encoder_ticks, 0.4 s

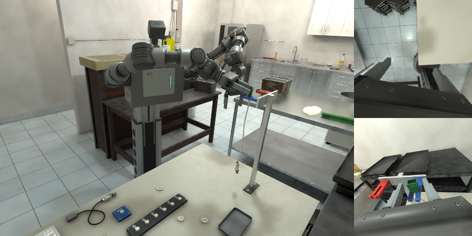R joints 116 -5 -99 77 -39 -31 -41, 684 182 529, 82 49 -29, 52 -86 0, 50. L joints -26 135 24 130 -56 24 157, 396 384 331, 0 0 -100, 0 -100 0, 110. Torso joints 797. Base. Camera 1321 -510 766, -81 44 -40, 46 89 4
3368,1987,920,2921,1600,1698,1578,50,1749,3587,2324,3522,1415,2315,3836,110,797,0,0,2048

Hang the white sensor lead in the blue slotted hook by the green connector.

3376,1999,928,2952,1583,1686,1595,50,1749,3587,2324,3523,1415,2315,3837,110,797,0,0,2048
